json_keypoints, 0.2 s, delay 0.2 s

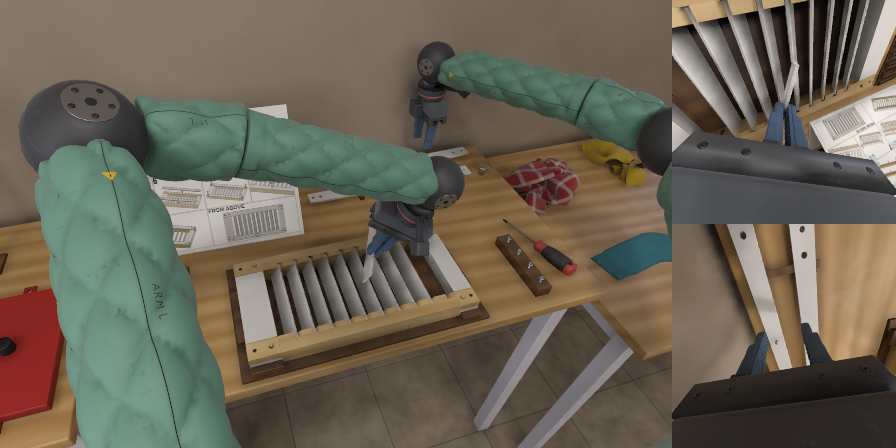R 997 -310 107, -1 1 -100, -100 -3 0, 47. L 664 -51 104, 22 38 -90, 37 82 44, 5. Base. Camera 139 193 736, 68 -21 -70, -29 -96 1
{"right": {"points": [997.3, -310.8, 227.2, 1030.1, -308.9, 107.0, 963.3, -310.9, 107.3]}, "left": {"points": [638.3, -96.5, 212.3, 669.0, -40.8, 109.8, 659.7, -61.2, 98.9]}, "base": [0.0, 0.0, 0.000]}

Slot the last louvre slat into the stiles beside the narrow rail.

{"right": {"points": [997.4, -310.6, 227.1, 1030.2, -308.8, 106.9, 963.4, -310.8, 107.3]}, "left": {"points": [616.2, -204.7, 207.1, 635.7, -136.5, 109.8, 632.5, -153.2, 99.4]}}
